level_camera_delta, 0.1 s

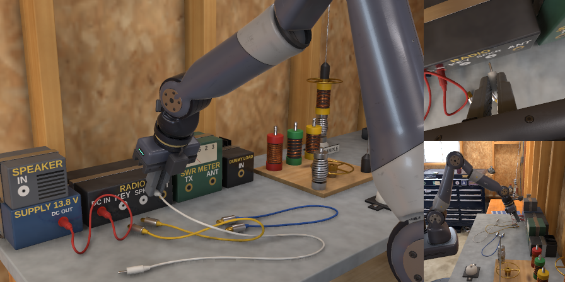R -110 326 860, -30 88 37, 78 0 63, 11. Camera 1256, 0 26 97, 100 0 0

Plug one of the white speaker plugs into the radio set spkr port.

R498522501500500501489
